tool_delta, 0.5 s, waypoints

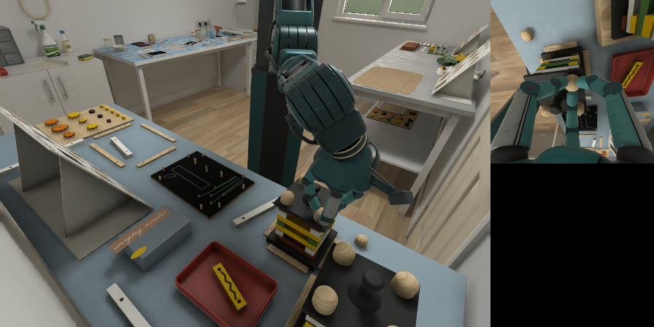R 159 342 334, -2 99 12, -98 1 -19, 17, tips 0 -17 152, 15 8 152, -15 9 153. Base. Camera 501, 2 58 81, 100 -3 0

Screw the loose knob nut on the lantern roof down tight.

R499500504500499622485t500503501i495497500m506497499 B500500500
